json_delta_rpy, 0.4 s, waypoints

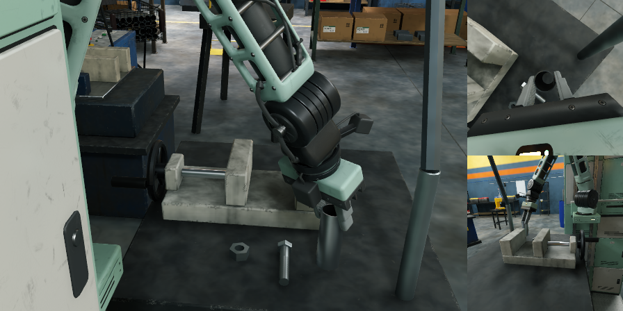R 427 -503 114, 34 -29 -89, -64 -77 0, 36. Camera -233 -413 525, 90 9 -43, 10 -99 1

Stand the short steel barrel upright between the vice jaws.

{"arm": {"position": {"x": 44.5, "y": 20.4, "z": 99.5}, "rotation": {"roll": -0.1, "pitch": 0.0, "yaw": -0.1}, "grip": 0.24}}
